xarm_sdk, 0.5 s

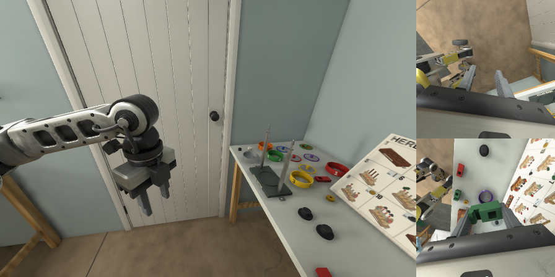R 365 -380 302, 0 0 -100, 78 -63 0, 61. L 319 200 201, 0 0 -100, 96 -27 0, 43. Base. Camera 129 24 476, 87 23 -44, 26 -97 0
right.set_servo_cartesian([364.7, -380.4, 301.5, 179.9, 0.1, 51.2])
right.set_gripper_position(473)
left.set_servo_cartesian([319.3, 200.1, 200.9, -179.9, 0.2, 74.4])
left.set_gripper_position(334)
base.move(0.0, 0.0, 0.0)

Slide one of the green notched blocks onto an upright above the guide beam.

right.set_servo_cartesian([363.6, -381.6, 301.7, 179.9, 0.0, 51.2])
right.set_gripper_position(396)
left.set_servo_cartesian([319.8, 199.2, 200.7, -179.9, 0.1, 74.4])
base.move(-0.7, 0.0, -14.2)
